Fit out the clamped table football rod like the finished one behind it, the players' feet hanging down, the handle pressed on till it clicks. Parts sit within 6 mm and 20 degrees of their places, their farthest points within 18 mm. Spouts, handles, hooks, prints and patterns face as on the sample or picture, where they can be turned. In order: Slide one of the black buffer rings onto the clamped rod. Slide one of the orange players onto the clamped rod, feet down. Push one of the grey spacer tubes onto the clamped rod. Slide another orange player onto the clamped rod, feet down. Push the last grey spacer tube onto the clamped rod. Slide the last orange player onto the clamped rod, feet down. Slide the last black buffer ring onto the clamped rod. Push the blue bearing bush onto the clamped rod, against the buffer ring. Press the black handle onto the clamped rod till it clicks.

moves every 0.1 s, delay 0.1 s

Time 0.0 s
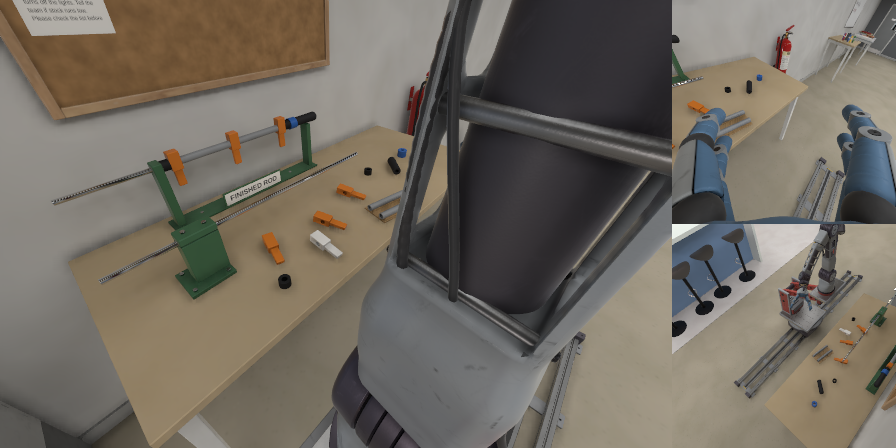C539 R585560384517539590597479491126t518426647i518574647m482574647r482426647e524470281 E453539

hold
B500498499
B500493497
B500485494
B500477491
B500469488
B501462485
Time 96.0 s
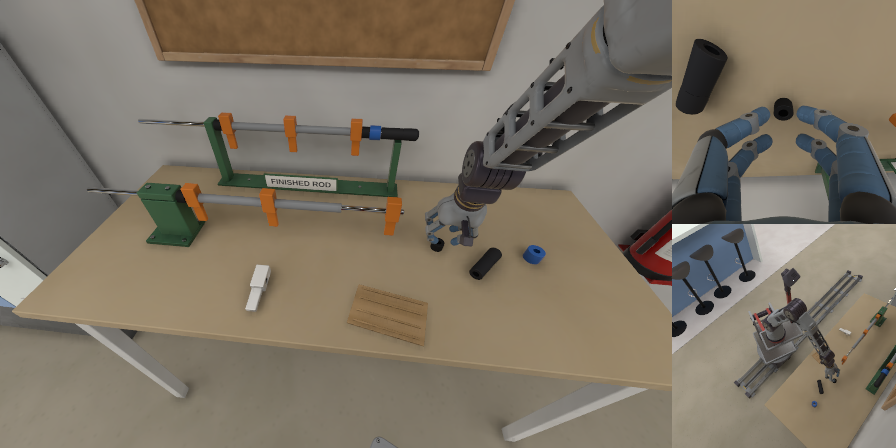C544 R566623370502596529401499511029t518477647i518522646m482522646r482478647e557492289 E530544

hold
R500501500
hold
hold
hold
R500510503
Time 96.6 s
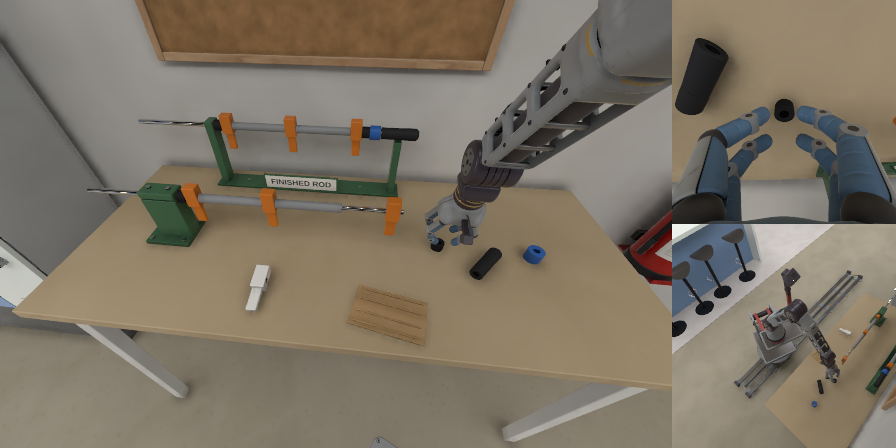C544 R566624370503596527401499511029t518477647i518522646m482522646r482478647e557493290 E530544

R501519506
R501524507
R500518506
R500515504
R500511503
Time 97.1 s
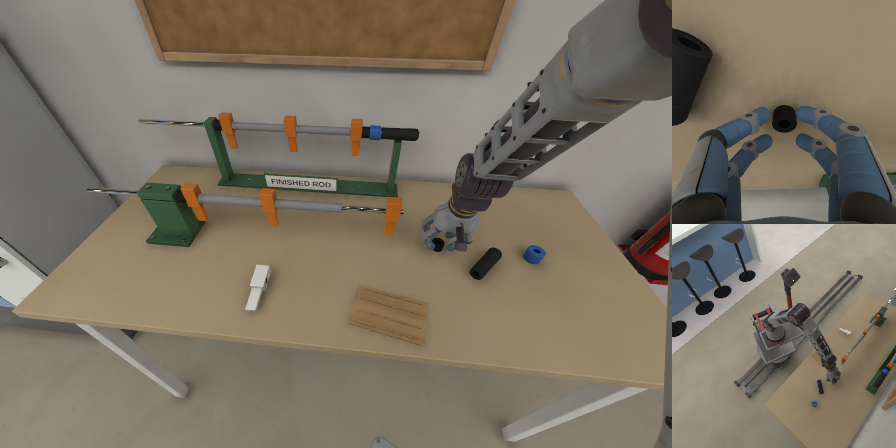C544 R566632372503596527401499511029t518477647i518522646m482522646r482478647e558498296 E530544

R500509503
R500506502
hold
hold
R500500500
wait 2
Rt500503500i500497500m500497500r500503500
Rt500505500i500496500m500496500r500505500
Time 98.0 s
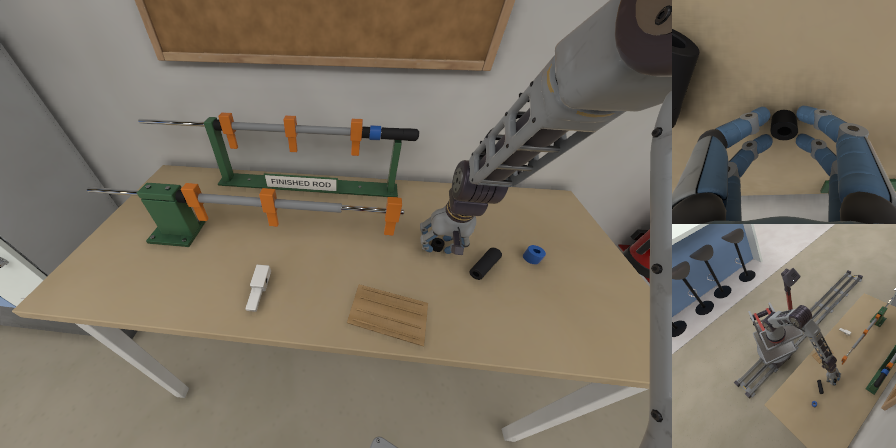C544 R566636373503596527401499511029t518477647i518522646m482522646r482478647e558500299 E530544

Rt500505500i500495500
Rt500505500i500495500m500496500r500505500
Rt500505500i500495500m500496500r500505500
Rt500505500i500495500m500496500r500505500
Rt500505500i500495500m500496500r500505500
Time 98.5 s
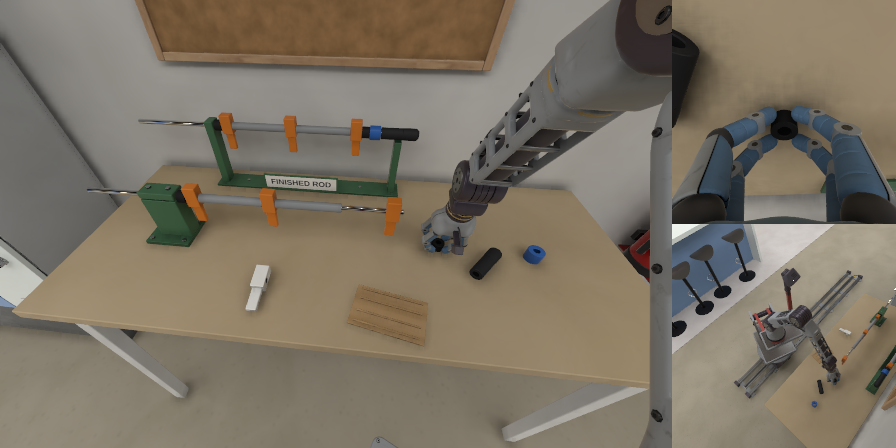C544 R566636373503596527401499511015t518485647i518516646m482516646r482485647e558500299 E530544

Rt500505500i500495500m500496500r500505500
Rt500502499i500497499m500497499r500504499
Rt500506497i500490496m500490496r500510496
Rt500511495i500483492m500484493r500516492
Rt500512494i500482491m500483492r500518491
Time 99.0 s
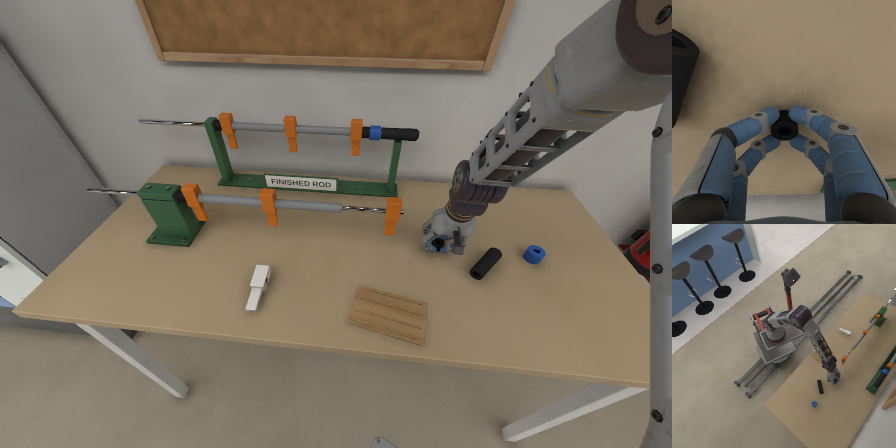C544 R566636373503596527401499511009t518488646i518513646m482514646r482488647e558500298 E530544

R500498500i500483492m500484493r500517492
R500496500t500510495r500516493
R499490499500500502500
R498484498500500507500
R496480498500500513500t499504498i500490495m500490496r500511495
